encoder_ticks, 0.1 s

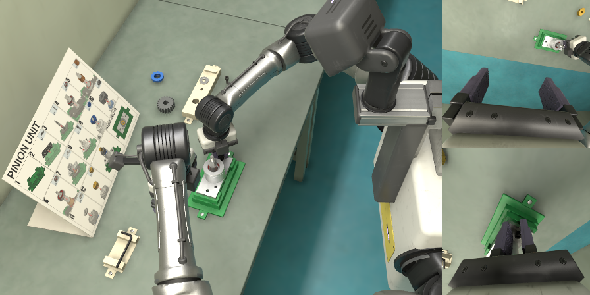R joints 45 55 -63 110 64 -87 -64, 451 -298 70, -1 0 -100, -92 -39 0, 18. L joints 98 19 -78 97 98 -99 -117, 492 6 399, 4 -8 -100, -29 -96 6, 94. Torso joints 453. Base. Camera 319 497 1285, 9 -55 -83, -100 -6 -6
2560,2674,1331,3294,2772,1054,1325,18,3168,2260,1159,3148,3166,925,719,94,453,0,0,2048

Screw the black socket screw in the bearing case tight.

2580,2675,1306,3290,2778,1069,1103,0,3168,2260,1159,3149,3166,925,719,94,453,0,0,2048
